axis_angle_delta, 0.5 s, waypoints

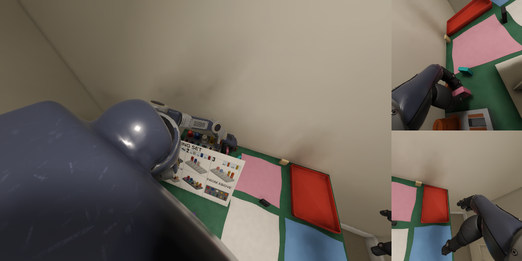R 461 -239 376, 0 0 -100, 100 0 0, 96, tips 15 -12 123, 21 106 124, 4 106 125, -13 107 122, -28 104 102. L 491 257 76, 0 0 -100, -72 69 0, 9, tips 15 -32 124, 24 -56 126, 6 -57 125, -10 -42 56, -22 -42 51. Base. Head 52 52. Camera 80 59 803, 38 48 -79, 79 -62 0

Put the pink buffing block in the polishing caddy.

right position: 0.0 0.0 0.0
left position: -0.4 0.7 2.8; rotation: -0.34 0.93 -0.16 0.1; gripper: 0.0; thumb: 0.2 -1.5 -0.5; index: -0.2 0.9 -0.3; middle: -0.1 0.6 -0.3; ring: 0.0 0.0 0.0; little: 0.1 0.1 0.0
base: 0.0 0.0 0.0
